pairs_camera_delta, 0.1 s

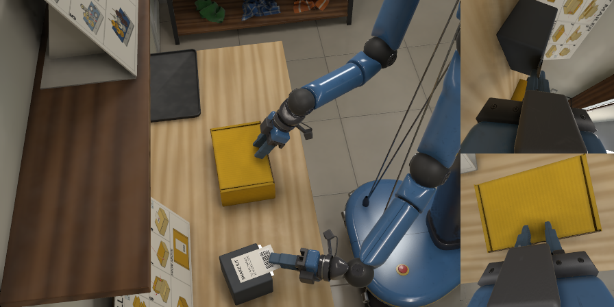R 88 -13 1909, -49 58 65, -9 -78 62, 32. L 118 282 1689, -93 -9 34, -24 -56 -79, 4. Base. Camera 1580, -8 -62 -78

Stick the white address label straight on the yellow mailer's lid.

R: position x=-3 y=-10 z=-13 | L: position x=-1 y=-10 z=-12 rotation rx=+0.1 ry=+0.2 rz=-0.2 grip=-4 | base forward=+0 left=+0 turn_left=+0.0
